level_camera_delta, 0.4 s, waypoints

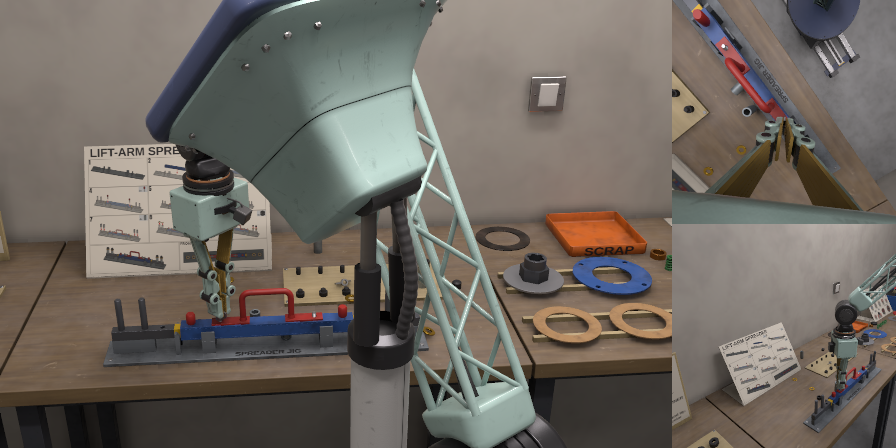R -226 773 1299, 0 100 0, -64 0 -77, 5. Base. Camera 869, 0 42 91, 100 0 0

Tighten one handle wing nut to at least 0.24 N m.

R500487500500490499520 B500500500
